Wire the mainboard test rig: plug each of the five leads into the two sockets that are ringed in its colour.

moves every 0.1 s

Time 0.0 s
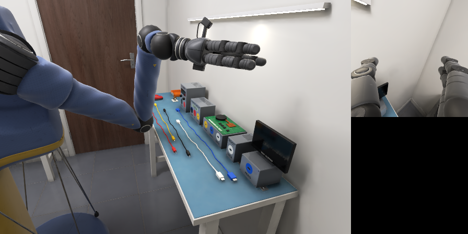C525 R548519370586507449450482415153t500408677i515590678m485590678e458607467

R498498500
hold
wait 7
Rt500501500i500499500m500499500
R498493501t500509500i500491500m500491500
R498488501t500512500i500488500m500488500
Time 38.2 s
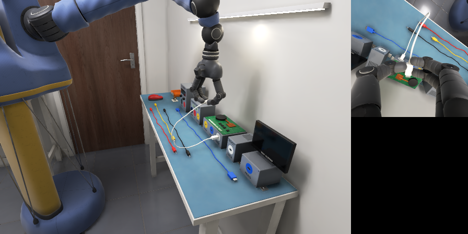C525 R534574433499600502433498575007t500483658i515510659m485515660e481451526

R518520455499512499500
R517526459499513499500
R516533465500512499500
R514539471500512499500
R512546477499512499500
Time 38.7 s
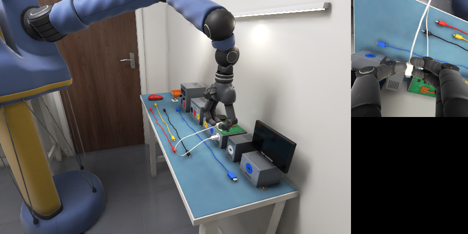C525 R543591414499600502452498588007t500483658i515510659m485515660e486460500

R510548485499511498500
R507546491500509498500
R504541495500508499500
R503532498499506499500
R501523500499504499500
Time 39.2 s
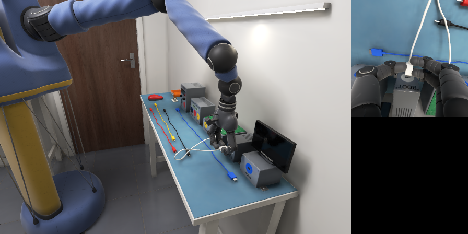C525 R546613410500600502465498594007t500483658i515510659m485515660e488472489

R500511501500502499500
hold
hold
R498498501
hold
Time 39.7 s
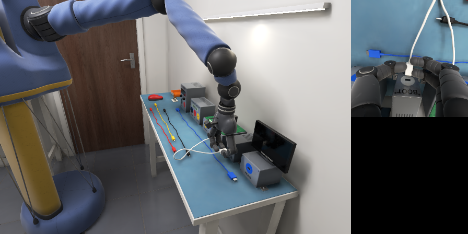C525 R546615410500600502466498594007t500483658i515510659m485515660e488473488

hold
hold
hold
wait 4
R500499500
R502499501500500501500
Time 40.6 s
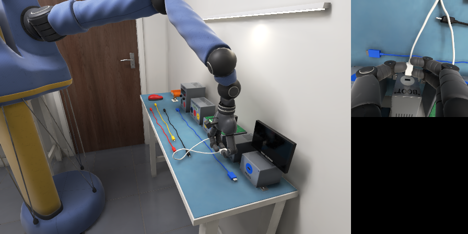C525 R547615410501600502466498594007t500483658i515510659m485515660e488473488

R502499501
R502499501500500501500
R502498501
R503498501
R503498501
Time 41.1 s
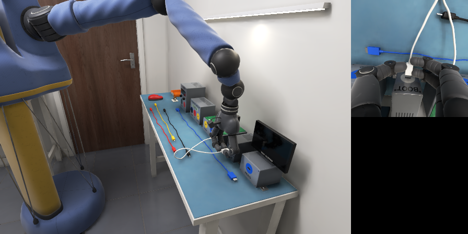C525 R549616411499600502466498594007t500483658i515510659m485515660e488474487

R502498501
R503498502
R504498502
R506499502
R507499503
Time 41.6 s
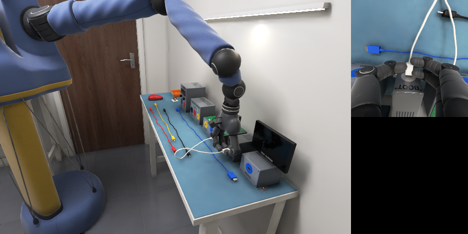C525 R550616411499600502466498594007t500483658i515510659m485515660e488475486

R507498503
R508498503
R510498504
R508499503
hold
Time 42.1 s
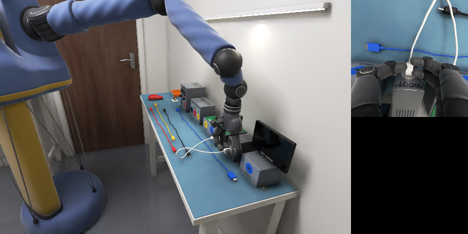C525 R551615412499600502467498594007t500483658i515510659m485516660e488475485

hold
R504499502
R501499501
R498499501
R496498500
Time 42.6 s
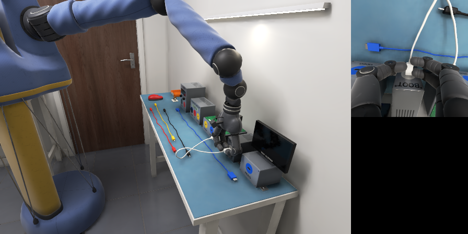C525 R551615412499600502466498594007t500483658i515510659m485515660e488475486

hold
hold
Rm500479488
Rt500516489i500489493m500485491
R497499501t500504497i500502499m500497497
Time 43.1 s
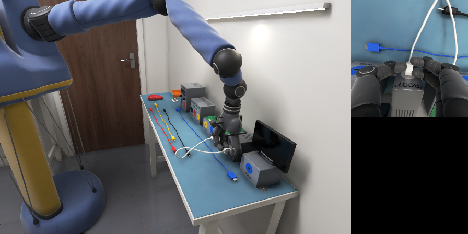C525 R551615412499600502466498594007t500483659i515510659m485515660e488474486

Rt500494500i500511501m500506499
Rt500493501i500512502m500507500
Rt500493501i500512502m500507500
Rt500496500i500505500m500504500
Rt500500499i500501500m500501500
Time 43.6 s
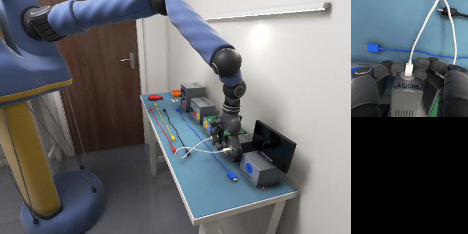C525 R550616412499600502466498594025t500476659i515523660m485523660e488474486

hold
Rt500501500
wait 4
R498498500
hold
hold
R496492500
R494486500500499500500
R491483507500494500500
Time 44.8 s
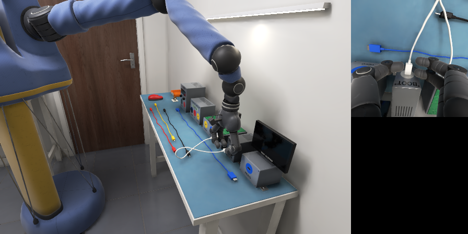C525 R549612412499600502465498594024t500476659i515522660m485522660e488473488

R487485516500489500500
R481488528500485500500
R476491539500483500500
R474494546500483500500
R473497547500484500500
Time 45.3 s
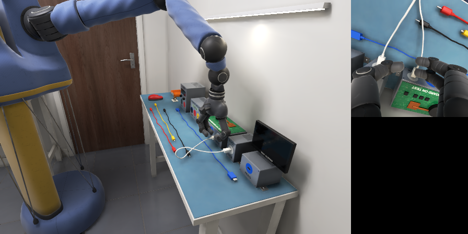C525 R539608430500600501441499580024t500476659i515522660m485522660e488468510

R473499547500484501500
R474500548500485501500
R474500548500485501500
R474500548500486500500
R474500547500486500500
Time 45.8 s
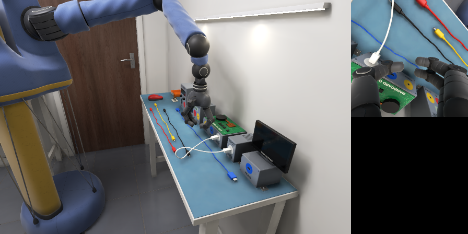C525 R526609456500600500421500561024t500476659i515522660m485522660e484467538

R474501547501486501500
R474501547501486501500
R474502546500486501500
R474502547500486500500
R474502548500486500500
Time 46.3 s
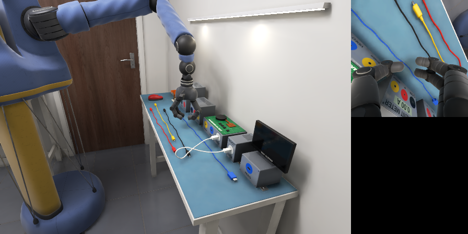C525 R513610481500600500408500539024t500476659i515522660m485522660e475468564

R474502548500486500500
R475502547500487501500
R474503547501486501500
R474503547501486500500
R474503547500485500500
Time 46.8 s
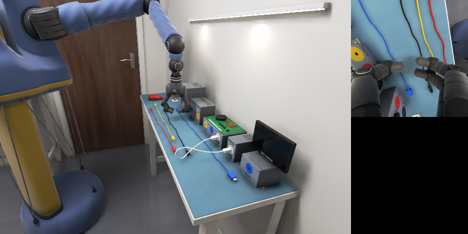C525 R501612506500600500401500514024t500476659i515522660m485522660e461469587

R474503547500485500500
R474504546500485500500e469504535
R475505546500484500500e468503533
R477505543500484501500e469506531
R479505538500484500500e471508527
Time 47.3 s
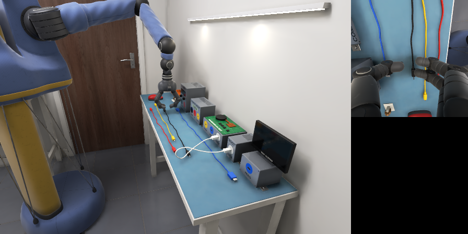C525 R488615530500600499401500485024t500476659i515522660m485522660e443470608

R484506527501486500500e480509519
R490505516501489500500e490509510
R495503507500493500500e497506503
Re499504502
hold
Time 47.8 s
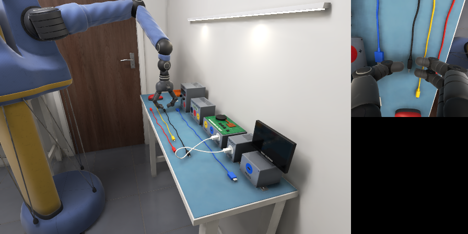C525 R485618536500600499404500471024t500476659i515522660m485522660e435472615

hold
R498506499501501500500
R497513499501502500500t500502499i500498499m500498499
R498515498t500499500i500499500m500500501
R499512499t500501500m500499500
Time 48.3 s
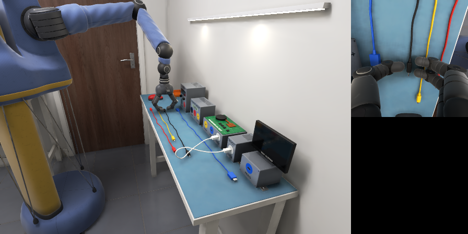C525 R485623536500600500404500473023t500477658i515521660m485522660e437476614

R498508499
R498504500500500500500
hold
hold
Rt500504500i500495500m500495500
hold
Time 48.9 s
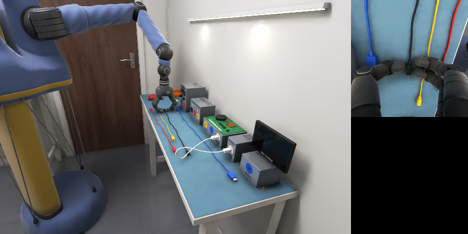C525 R485625536500600500404500473020t500478658i515521660m485521660e438478614

hold
Rt500503500i500495500m500495500
hold
Rt500503500i500496500m500495500
Rt500498500i500495500m500501500
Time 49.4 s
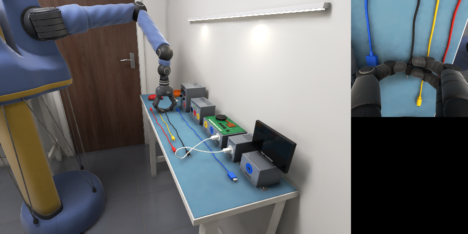C525 R485625536500600500404500473009t500483658i515514660m485514660e438478614

Ri500499500m500501500
Rt500508496i500494497m500493497
Rt500517491i500488493m500486493
Rt500523486i500483489m500481489
Ri500483490m500481490
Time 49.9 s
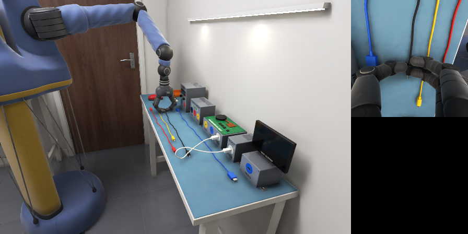C525 R485625536500600500404500473005t500484657i515510659m485513659e438478614

Rt500521486
hold
Rt500522486m500480489
Ri500483491
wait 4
R499495500499504498500
